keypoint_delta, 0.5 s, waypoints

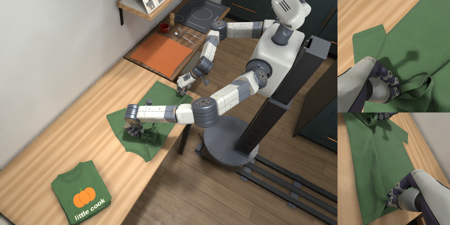R 157 1066 861, 3 100 1, -97 3 -25, 0, tips 17 40 126, 22 53 126, 9 52 128, -13 47 122, -27 49 110. L -71 1080 605, 43 88 -21, 63 -45 -63, 0, tips 13 -39 125, 22 -49 125, 4 -50 126, -12 -47 122, -28 -49 109. Base. Camera 1917, 6 83 56, 100 -7 0

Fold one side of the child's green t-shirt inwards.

R508492498504500501496500499t502538483i497479491m496487493r500501500l500500500 L511480500498500500498500500t506468485i497519491m501509495l500499500 B499500500
